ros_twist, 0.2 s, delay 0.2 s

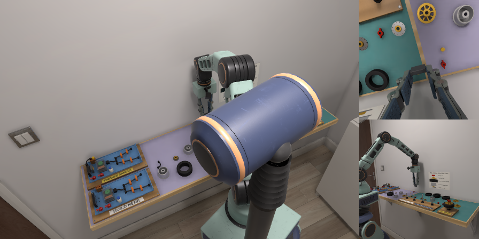R 480 -280 122, 0 0 -100, 35 94 0, 30. Base. Camera -187 396 1005, 57 -43 -70, -68 -72 -11

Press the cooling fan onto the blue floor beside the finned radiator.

twist: {linear: {x: 0.018, y: 0.277, z: 0.010}, angular: {x: 0.00, y: -0.02, z: -0.70}}
gripper: {position: 0.019}
cmd_vel: {linear: {x: 0.000, y: 0.000}, angular: {z: 0.00}}
